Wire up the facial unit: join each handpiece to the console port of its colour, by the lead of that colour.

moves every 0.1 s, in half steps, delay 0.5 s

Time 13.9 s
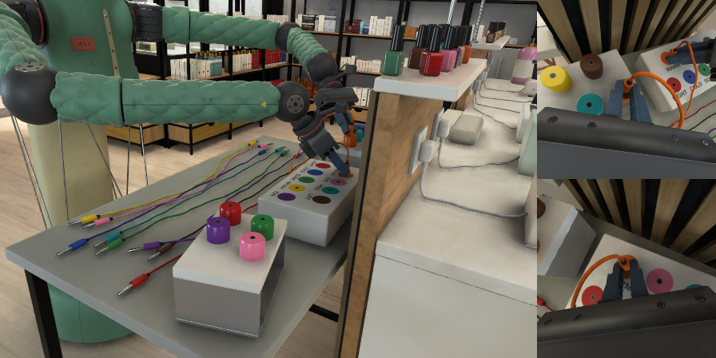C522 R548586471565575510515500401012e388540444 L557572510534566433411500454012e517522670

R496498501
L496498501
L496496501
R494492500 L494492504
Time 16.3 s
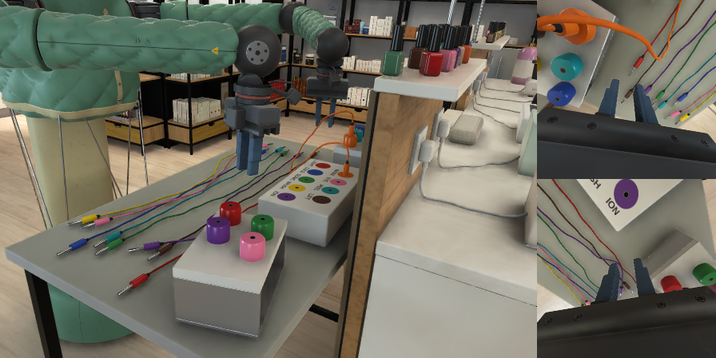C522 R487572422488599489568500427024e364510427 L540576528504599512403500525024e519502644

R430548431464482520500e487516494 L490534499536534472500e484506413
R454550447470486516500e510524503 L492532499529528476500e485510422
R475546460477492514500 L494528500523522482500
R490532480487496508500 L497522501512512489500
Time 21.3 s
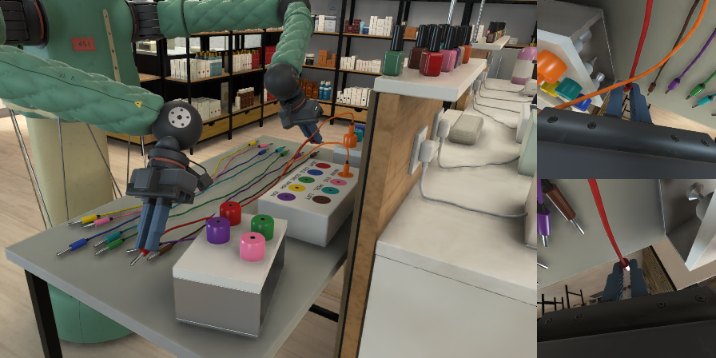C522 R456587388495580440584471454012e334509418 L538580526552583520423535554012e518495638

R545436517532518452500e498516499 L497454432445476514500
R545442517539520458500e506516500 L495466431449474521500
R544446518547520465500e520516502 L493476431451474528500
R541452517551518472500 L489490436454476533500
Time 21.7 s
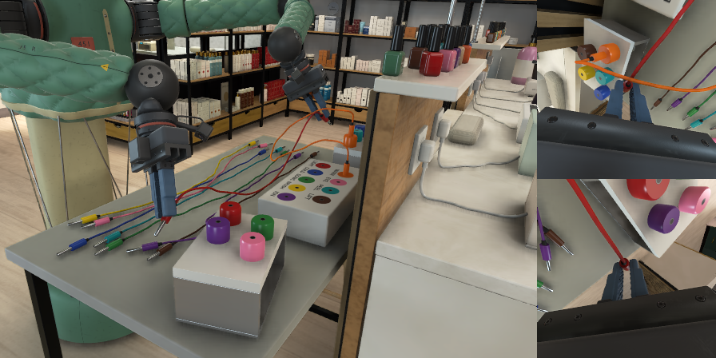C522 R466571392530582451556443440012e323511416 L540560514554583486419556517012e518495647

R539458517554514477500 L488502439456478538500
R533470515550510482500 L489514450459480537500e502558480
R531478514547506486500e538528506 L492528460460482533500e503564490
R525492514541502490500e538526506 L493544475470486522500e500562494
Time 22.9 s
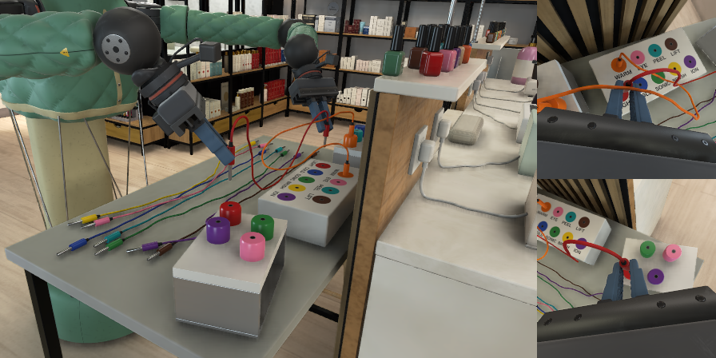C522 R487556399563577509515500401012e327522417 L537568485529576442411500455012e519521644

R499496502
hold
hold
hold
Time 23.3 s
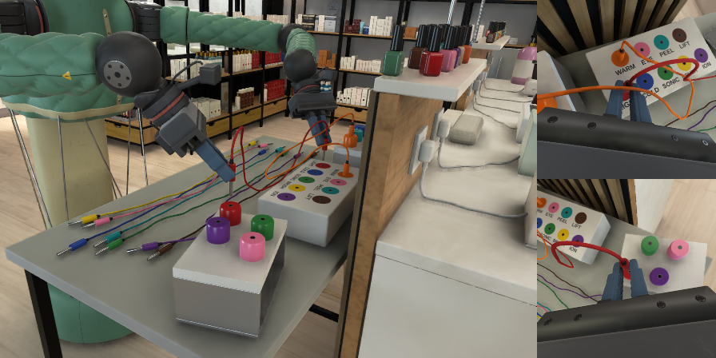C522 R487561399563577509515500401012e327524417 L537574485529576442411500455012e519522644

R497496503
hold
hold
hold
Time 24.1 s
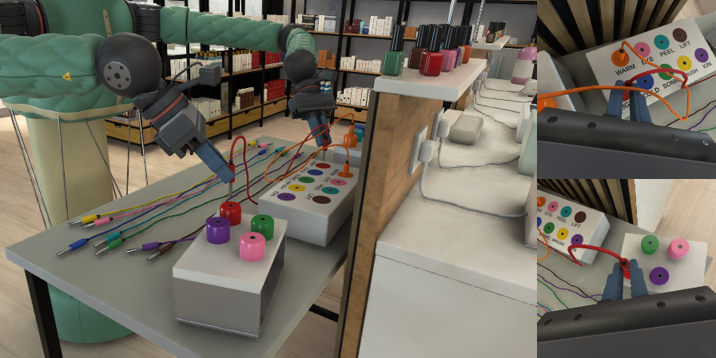C522 R487562399563577509515500401012e327524417 L537574485529576442411500455012e519522644

R499522502 L499518504499500502500
R499516502 L499516504
L499506502
L499502504500500500500
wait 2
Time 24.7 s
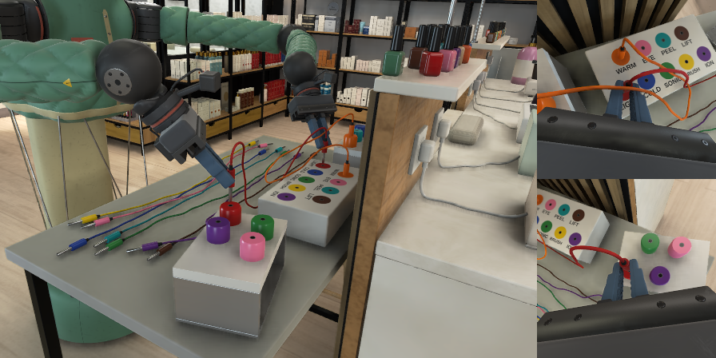C522 R487565399563577509515500401012e327526417 L537577485529576442411500455012e519524644

R499508504 L499508504
R499518504 L497520503
R499526502 L497528501
R499528502 L499530502
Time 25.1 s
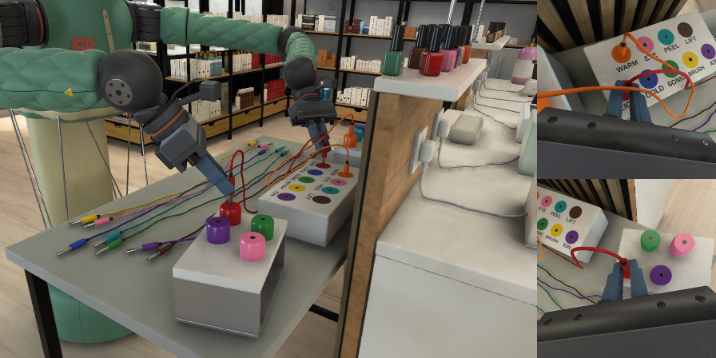C522 R487567399563577509515500401012e327527417 L537579485529576442411500455012e519525644

R499526502 L499528502
R499526502 L499532504e498516480
R499518502 Le499510485
hold
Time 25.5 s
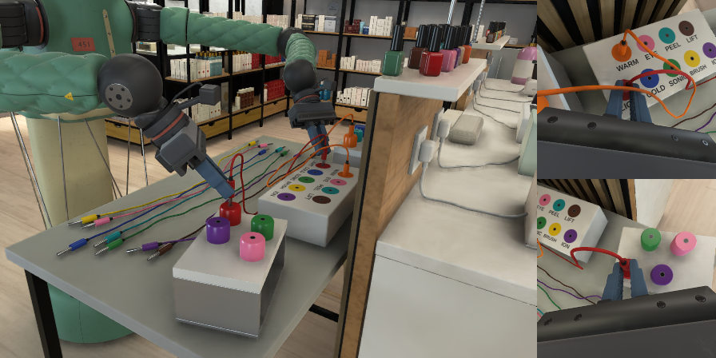C522 R487570399563577509515500401012e327529417 L537582485529576442411500455012e519527644

R499516502501500503500
hold
R499514502
R499506502 L499506504
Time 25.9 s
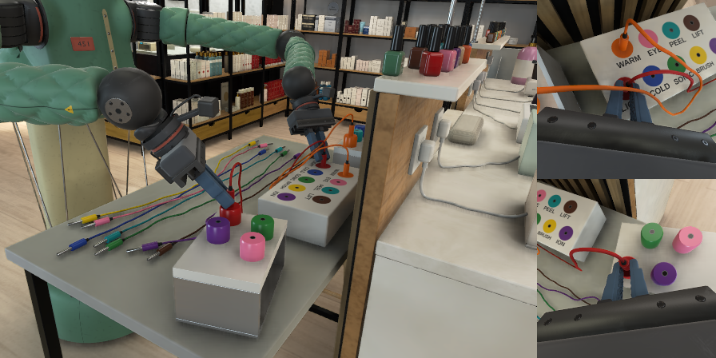C522 R487573399564576509515499401012e327530417 L537584485530575441411500455012e519528644

R499496502 L499498504
R499494502 L499496504
L499494504
R499494504
hold
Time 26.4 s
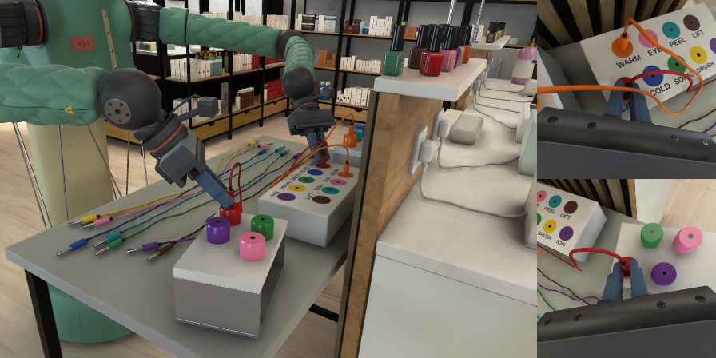C522 R487573399564576509515500401012e327531417 L537584485530575441411500455012e519528643

hold
hold
R499492504
hold
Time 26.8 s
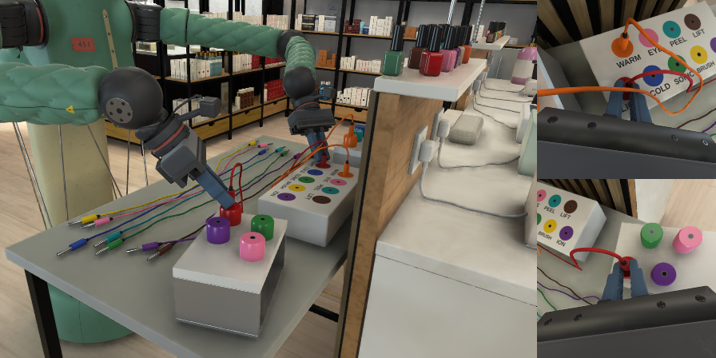C522 R487573398563577510515500401012e327530417 L537584485529576442411500455012e519528644

hold
R499494504
hold
hold
hold
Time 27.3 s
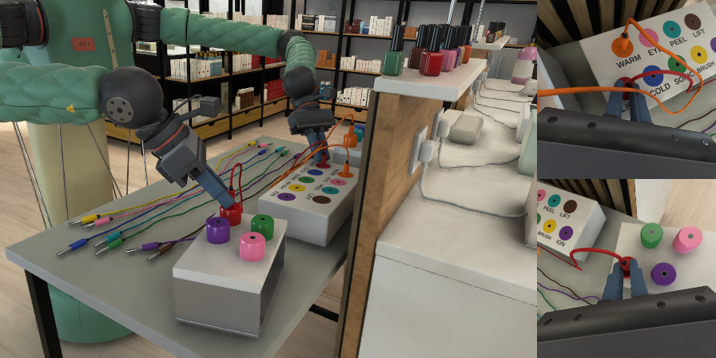C522 R487572399563577510515500401012e327530417 L537584485529576442411500455012e519528644

R499498504500500500510 L499498504500500500512
R499500504500500500509
L499500504
Re522500503 L499500504
R496494501 L496496505
R490484499 L494486511
R475466498 L488470524
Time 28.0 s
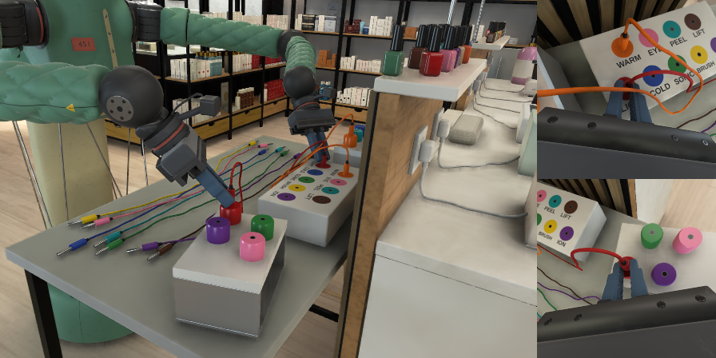C522 R487572399563577510515500401017e327530417 L537584485529576442411500455023e519528644

R463452499 L482454536e502482521
R456454501498498506500 L477442545e502472528
R455466502498496514500 L474434548
R459480504497494522500 L476434549
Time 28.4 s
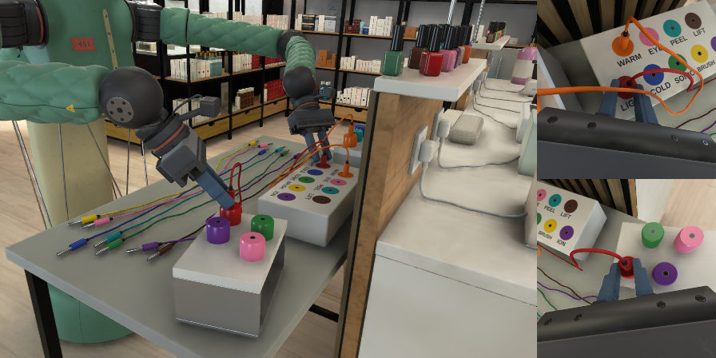C522 R487572399563577510515500401021e326529417 L536584486529576442411500455024e519527645

R462490507495494528500 L477436551502500501500
R463498511493492534500 L478452554511508506500
R460504512492490537500 L481464559522516511500
R460512512489490541500 L484478558533524515500
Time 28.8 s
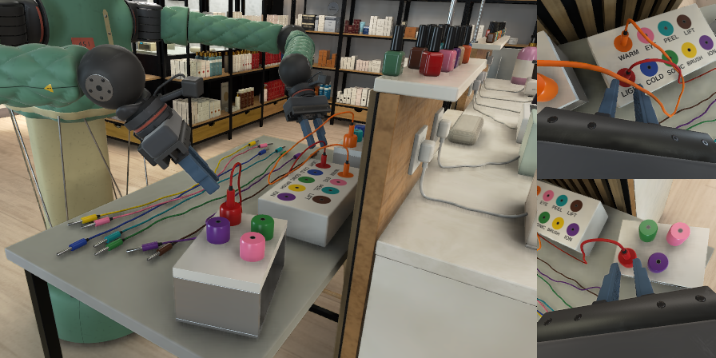C522 R479564398561579510516500401021e319524416 L532573494529576442411500455024e519521654

R460518512488490544500e559470506 L485494560541530515500
R463522516487490546500e544480506 L489508561548532515500e503472472
R465528516487488548500 L492518565553534513500
R467534517485488552500 L492526563554534509500
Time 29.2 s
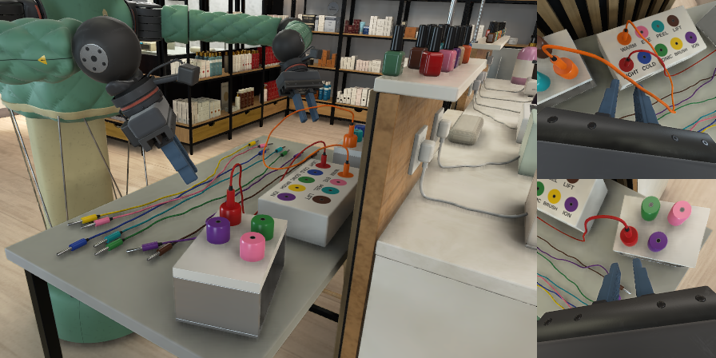C522 R469563400538592509522500402021e322518416 L527561507523582447408500460024e518515663

R467534517484488551500e584484519 L495536561555534505500
R469534517481488546500e578486519 L496542558554532503500
R469536517481488546500e579494521 L498546560555532499500
R471540518481488546500 L499552556554534494500
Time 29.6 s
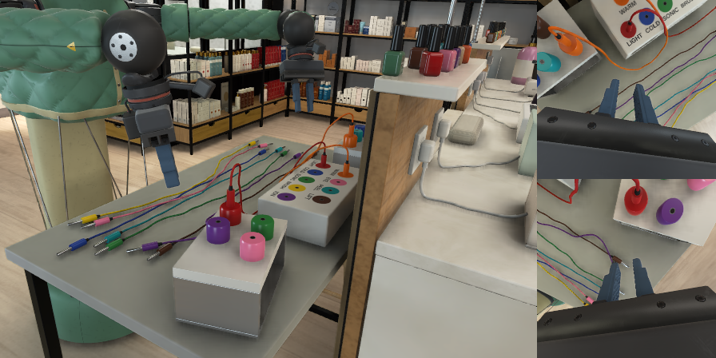C522 R462568402510599502529499404021e331513417 L525562518506595470402500479024e518508661

R476538517480490542500e582496526 L501554549554534490500
R480540517481490538500e584476531 L501556544552534487500e500500416
R481538515482490536500e588470534 L500554540553534485500e494470408
R483534513483492532500e579490534 L501550536550532482500e488444400
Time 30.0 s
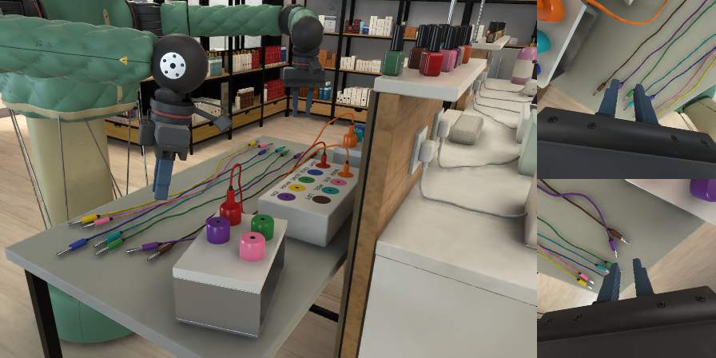C522 R455576405474596489538500407021e344509420 L524570531500600509400500504024e519505652

R484530510486494525500e565516527 L501544530544530481500e486460401
R487530508489494520500 L502538521537524482500e489496417
R491528508491496516500 L499534516528520486500e492518432
R496522505495498509500 L499528510515512492500e495518456
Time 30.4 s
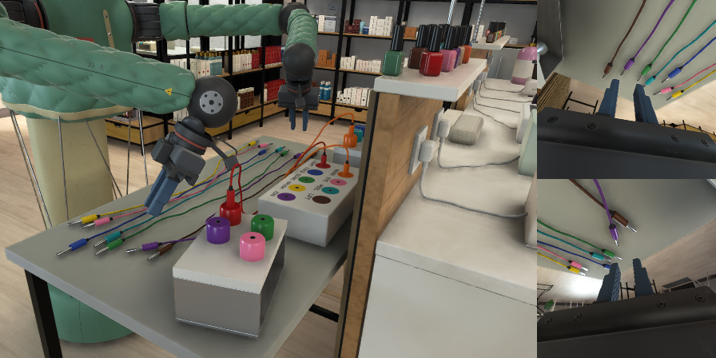C522 R450585408447581474545500411021e358503425 L525583542514588545404500530024e519501638

R499516504 L499520504e498520474
L499508502
R497500503
hold
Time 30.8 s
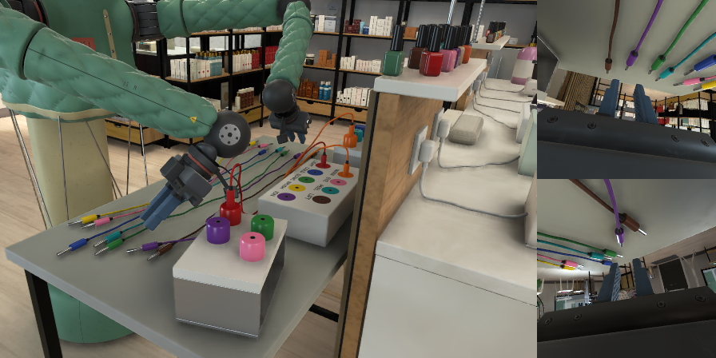C522 R447593410435566463549500413021e367505429 L526593547535568564412500548024e516496623

hold
hold
hold
R498498499 L498498499
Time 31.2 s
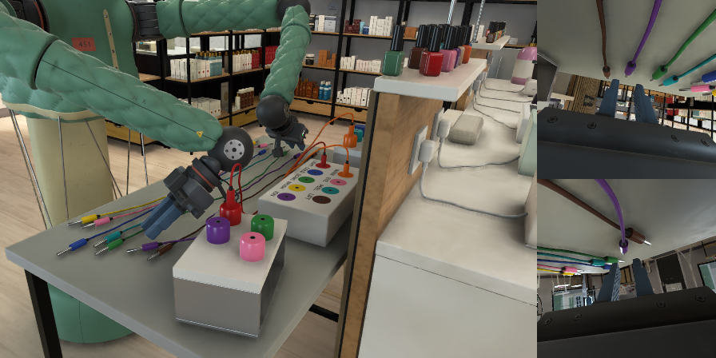C522 R447596411433564462550500413021e368506429 L526597548539564566414500552024e516497622

R498500499
hold
hold
hold
R497508503498504499500 L497508501
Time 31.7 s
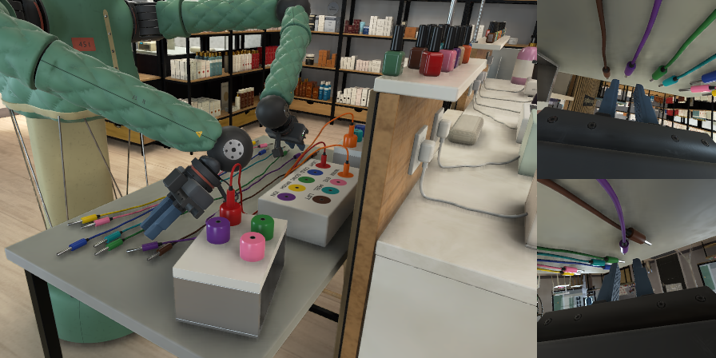C522 R447596410433564462550500413021e368506429 L526597548539564566414500551024e516497621

R497518503498508499500 L499518504
R497524501 L499524502
R498522499 L499524502
R497518501 L497518501
R497510503 L497510501
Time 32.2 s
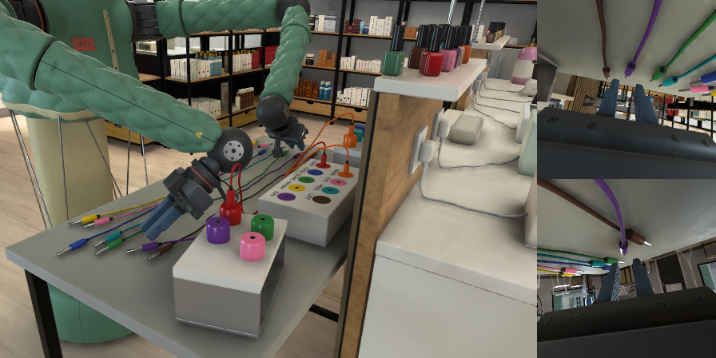C522 R447597410433564463549500413021e368507429 L525597548539564566414500551024e516498621

R497502501
hold
hold
R499498502500500500479 L499498502500502500476
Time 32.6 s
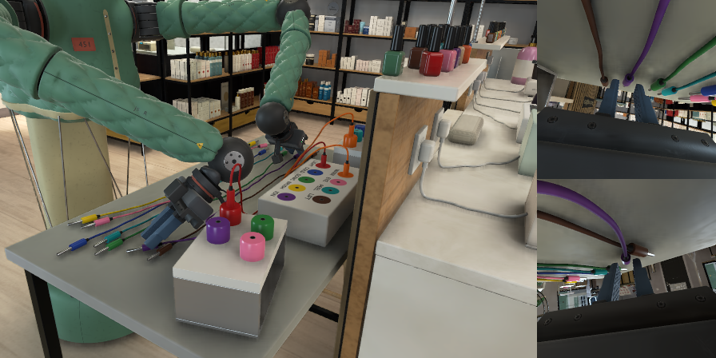C522 R447602410432564464546500411021e369511430 L526603548539564566414500551024e516501620

hold
R499496502
L498498499
hold
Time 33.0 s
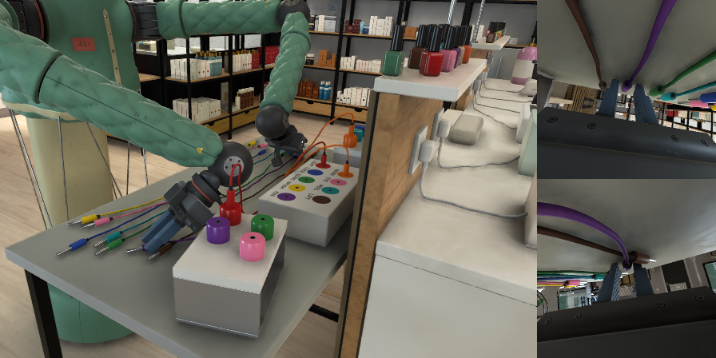C522 R447604410432564464547500411021e369511430 L525604548539564566414500551024e516501620

hold
L497498501
hold
R497496501 L497496501
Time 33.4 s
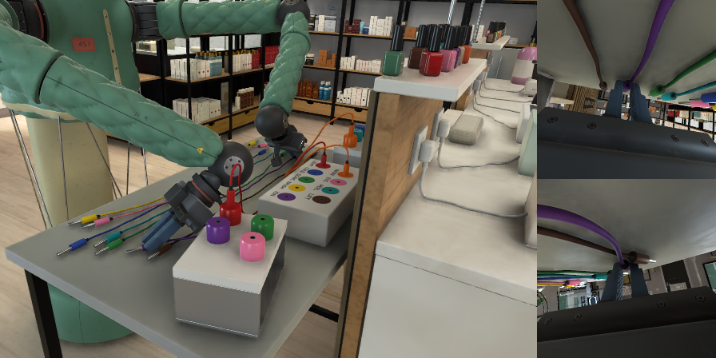C522 R447603411432564464547500411012e369511430 L526604548540564565415500552012e516501620

R497486501 L497486501
R497472501501500498500 L498472499496500499500
R503458497498496487500 L501450490484500497500e500478513
R511450493492492472500 L504432480470498495500e501468530
R519440487488490458500e459464485 L507418464456498492500e502468545
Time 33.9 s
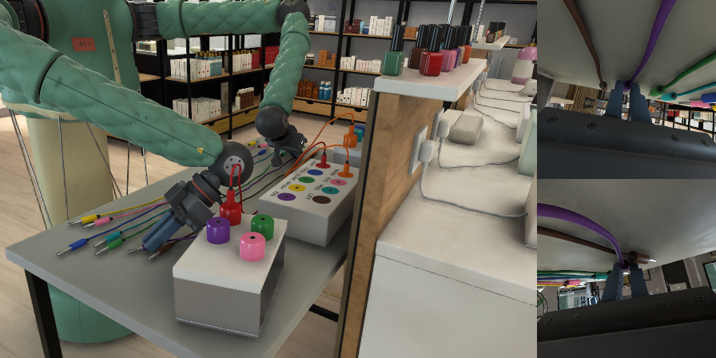C522 R447603410432564464547500412012e369511430 L526603548540564565415500552012e516501620

R523432482487490450500e445462480 L508408450447496487500e502474547
R530424478487492443500e437466480 L506402435442494484500e499472535
R533426475485492441500e435476481 L504408422442494484500
R537422470485494441500e440486483 L501414404442492484500
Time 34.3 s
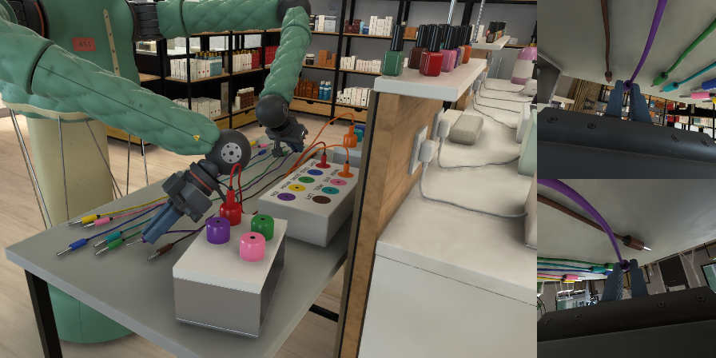C522 R448596409440570460549492413012e364506427 L526594545541570558415508551012e517495626

R539418469488496439500e438490484 L497420392440488483500
R544416468495500437500 L490430379440484485500
R543418470501500437500 L485444369440482489500
R543424470511502440500 L481458368442480498500e497530430
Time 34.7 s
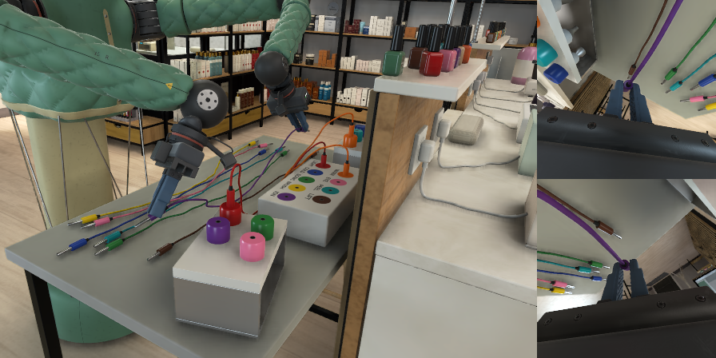C522 R455581405475582449545463419012e347496422 L528574531548584527415536539012e516487636

R543428470521502442500 L476466364442480504500e496534427
R545432472532500447500 L473472361443478513500e494544420
R542440474539496456500 L470482364446478523500e492552420
R541450477545492466500 L472488365451482528500e489558417
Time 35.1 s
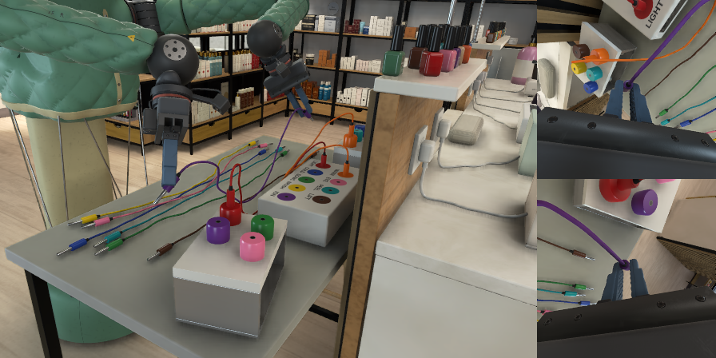C522 R464563398514582445524443421012e331494418 L526559505556583495417556507012e516487630

R538460481546486473500 L471496367454486532500e486566418
R533474483545484479500 L472506378461490531500e484572419
R528486484543482484500 L471514388466494529500e481568427
R522504490533484488500 L475524408469498524500
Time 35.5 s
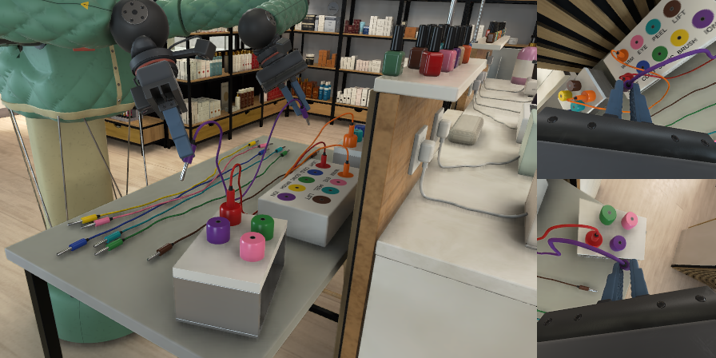C522 R474549391546581463503457410012e321498417 L521553475551581470414543472012e515493616

R516524495524486491500 L482538433478500516500
R508542501512492495500 L490554465487500508500
R501558503 L494566492e491552476
R499560504500500500500 L497564503e492544485
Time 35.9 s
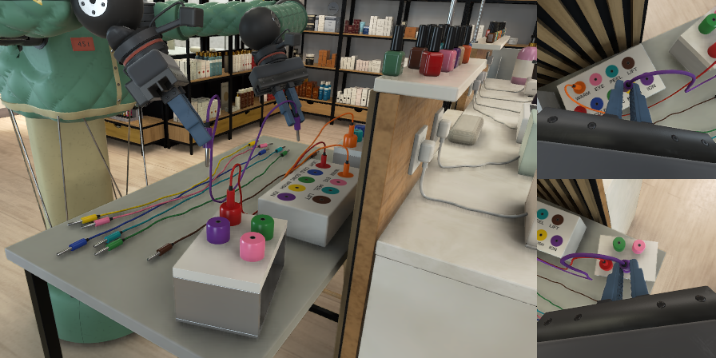C522 R482543386561579497510489401012e323505416 L515554447535579450411512456012e512505601

R499552504 L499552504e492534480
R497534503 L499538504e492530480
R497520501 L499518502
R499502502 L499504502
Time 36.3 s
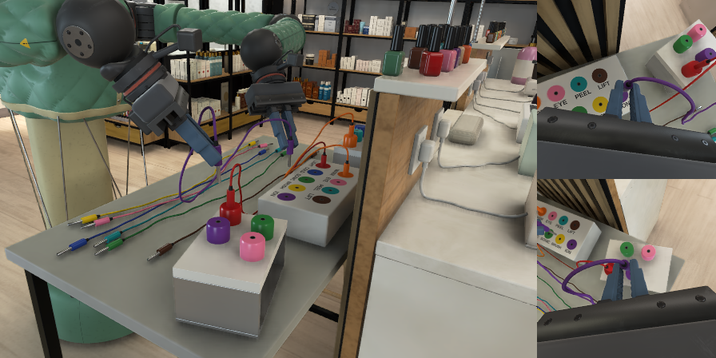C522 R484553385564576510516500401012e326513416 L512565437529576442411500455012e510516596

hold
hold
hold
hold
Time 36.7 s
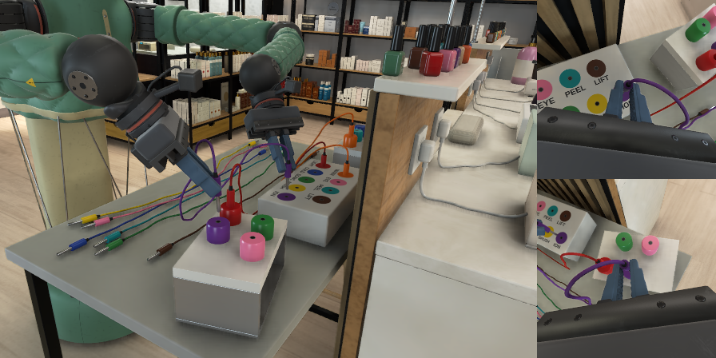C522 R483562385564576510516500401012e326517416 L512574437529576442411500455012e510520596

hold
R501494504 L499496504
L500496506
hold
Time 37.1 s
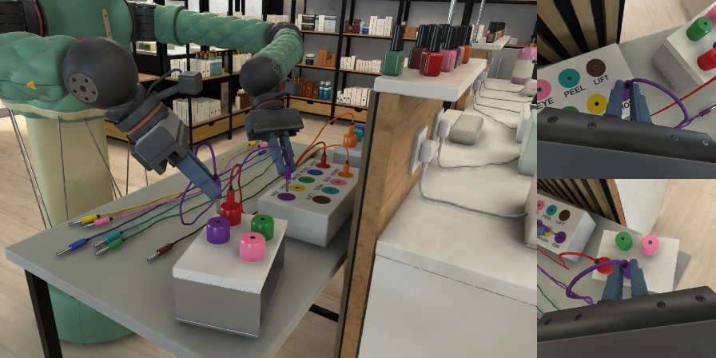C522 R484562385564576510516500401012e326517416 L512574437529576442411500455012e510520596

hold
hold
hold
hold
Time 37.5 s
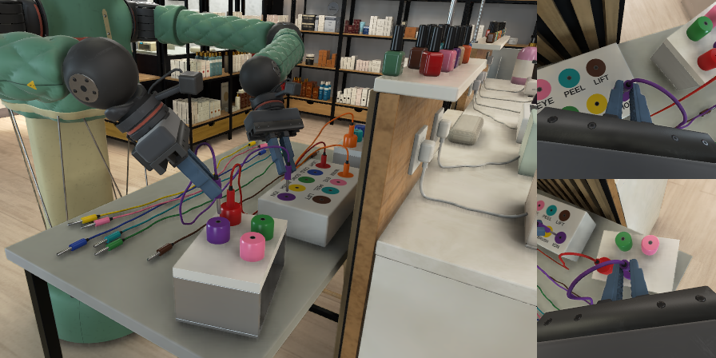C522 R484562385564576510516500401012e326517416 L512574438529576442411500455012e510520596

hold
R499500504500500506500 L497500501
R499504504498500512500 L497504501
R501506504498500512500 L497506503
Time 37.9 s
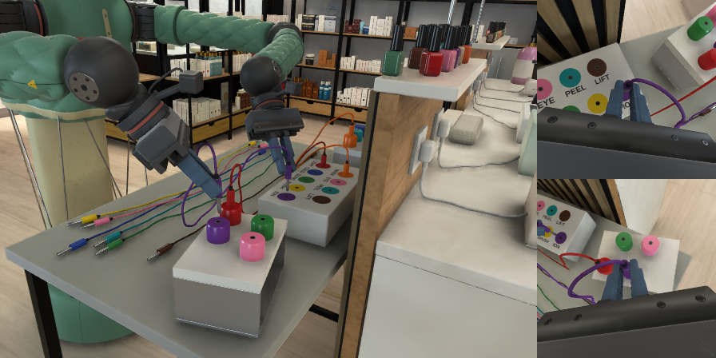C522 R484562385564576510516500401012e326517416 L512574438529576442411500455012e510520596

R501508504 L499508504
R499512504e526508504 L499512504
R497516501 L499514502
R499518502 L499520502
R499524504 L499526504
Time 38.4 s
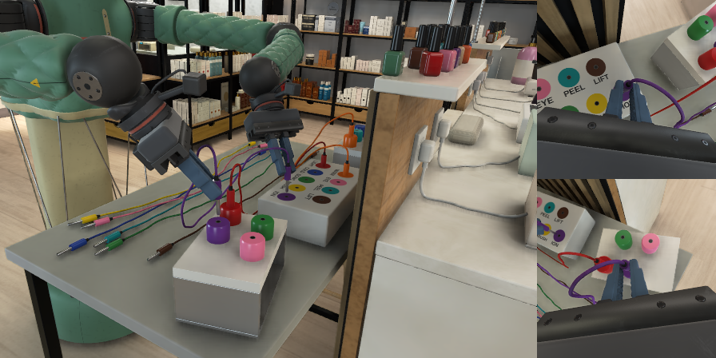C522 R484563385560579510516500401012e329516417 L512575437529576442411500455012e510521596

R499530504 L499528504
R499528504 L499528504e491522482
R499524504500500500500 L499526502e491518482
R499524504 L499530502
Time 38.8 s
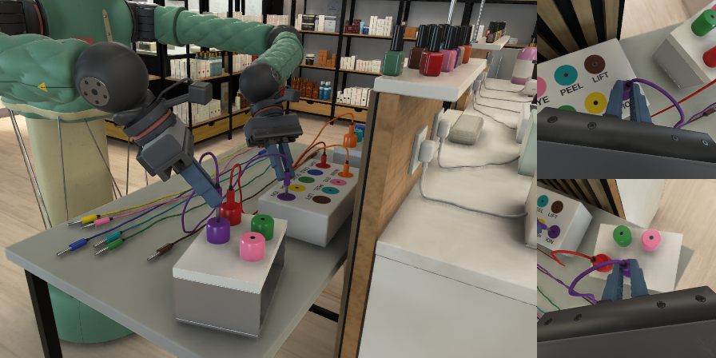C522 R484567385559580510516500401012e329517417 L512579437530576442411500455012e510523595

R499520502
hold
hold
R499504502 L499506504
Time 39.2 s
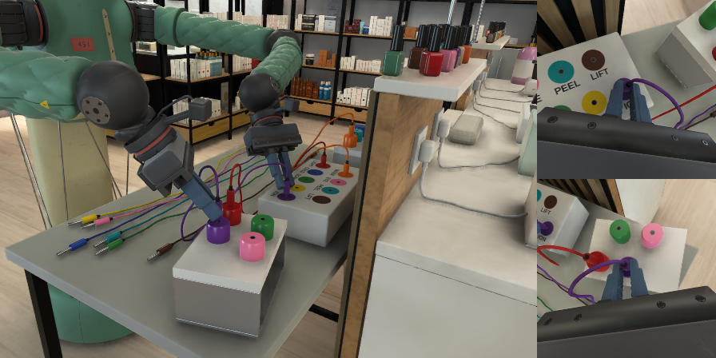C522 R484571385560580509515500401012e329519417 L512583438530575441411500455012e509526595

R499496504 L499496504
R499494504 L497494503
R499492504
L497494503
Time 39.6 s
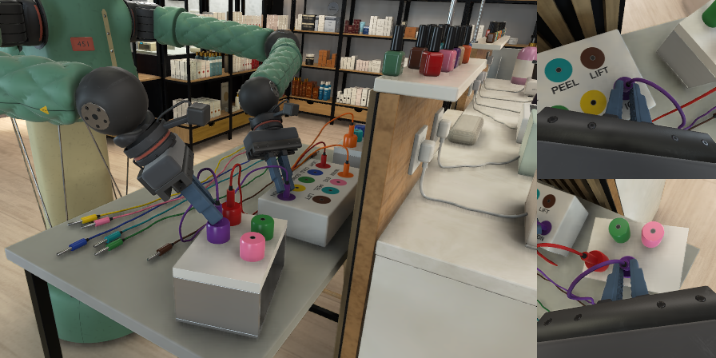C522 R484572385560579509515500401012e329520417 L512585437530575441411500455012e509527595

hold
hold
hold
R499496504500500500512 L497496503500500500512
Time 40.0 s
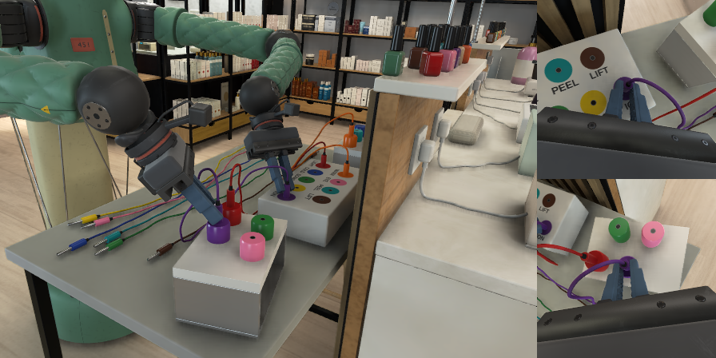C522 R484572385559580510516501401012e329520417 L512585437530576442411500455012e509526595

R499498504 L497498503
hold
hold
R496492501 L500494506
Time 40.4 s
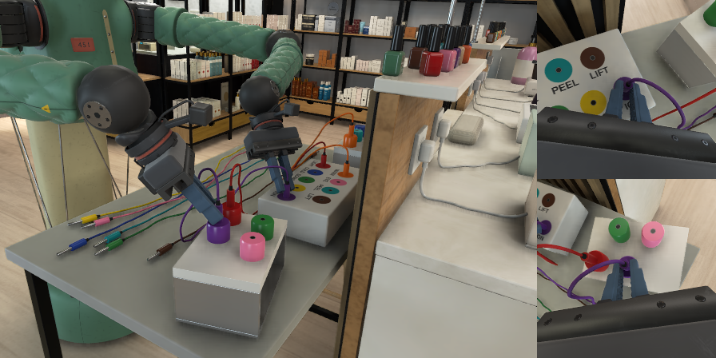C522 R484572385559580510516500401012e329520417 L512585437530576442411500455012e509526595

R491484501 L496486511
R481464500e502488501 L491464522
R473442500 L486446531e506476513
R468424500 L483430532
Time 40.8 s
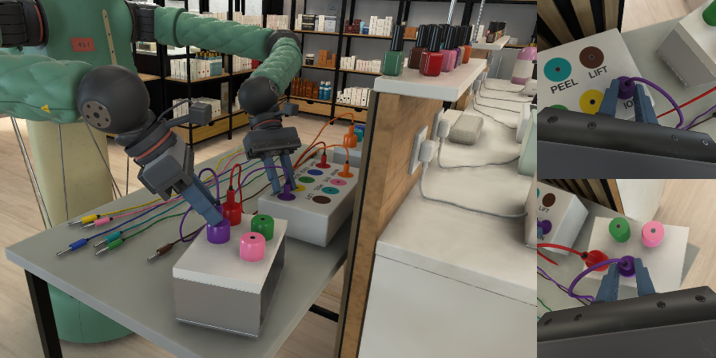C522 R484572385559580510516500401024e329520417 L512585437530576442411500455024e509526595

R470424501499498502500 L487424534501502503500
R475438507496492511500 L495438547513508506500
R477456512495488522500 L508452568524516512500
R479476520494482532500 L520468588533524515500
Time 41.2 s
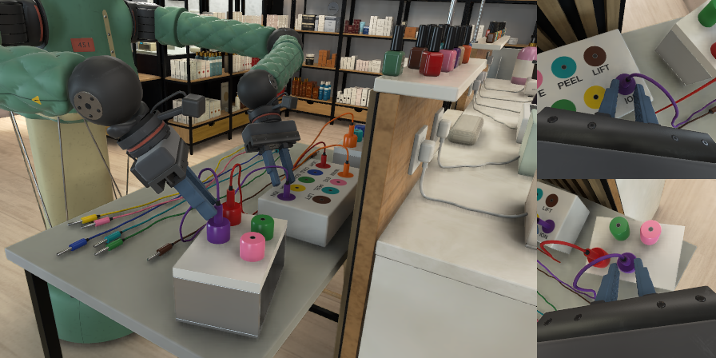C522 R480566384559580510516500401024e325516416 L510578441530576442411500455024e511522599

R479490527490476539500 L528478603541530515500
R478502529486472544500e577466514 L530486617548532515500e504470527
R476514530483470547500 L534490624551534512500e504470520
R474526534478470548500 L538496632554534509500e503480518
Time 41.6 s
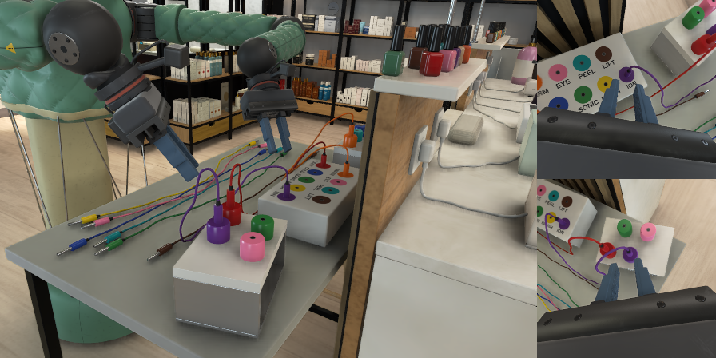C522 R474553385552585511520500402024e323509416 L509565452523582447408500460024e514514607

R474536534474470548500 L540506639554534507500e502482513
R476546534472470548500 L540514639554532503500e501484515
R476554536470468547500 L543518642555534499500e501488515
R476558534468468542500 L542528637554534494500e501492511
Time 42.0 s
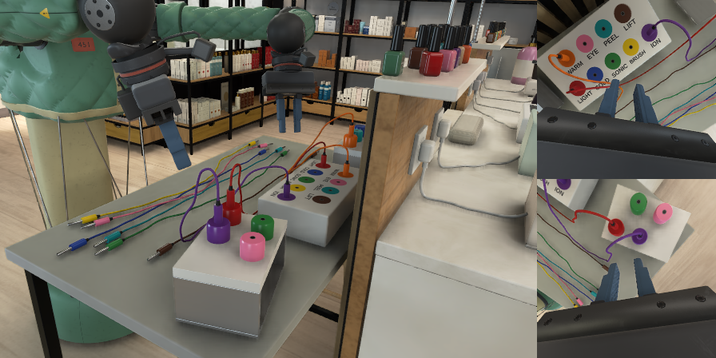C522 R469554390521597509540500408024e334501418 L516562475505597474402500483024e516506617

R477562533464468539500 L539536634554532490500e501496511
R477568533463470536500 L535552627554534488500e497478497
R477570533464472535500 L536566619553534485500e495474488
R478572529463472530500 L532576611550532482500e498498487
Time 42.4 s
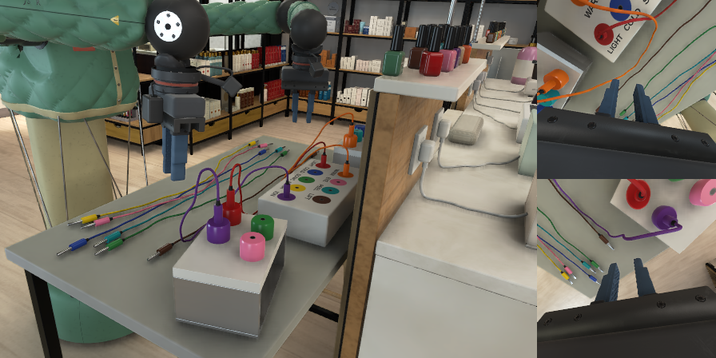C522 R464564398485598489560500420024e346496422 L525565505501599514400500509024e517501625

R481566526465474524500 L527580599544530481500e500518485
R485558520471480520500 L522576583537526482500e500524479
R486550517476484515500 L517566564530522484500
R491536510487492508500 L508544534518512491500
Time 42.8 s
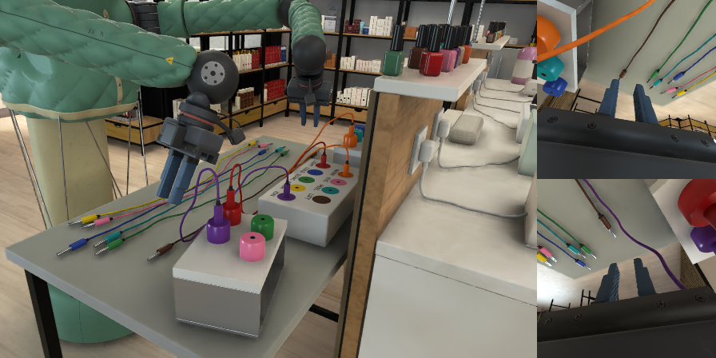C522 R459579404465584458577500436024e356495425 L533576533517586548406500534024e517495629

R495520503 L499522510
R497508501 L497506501
hold
hold
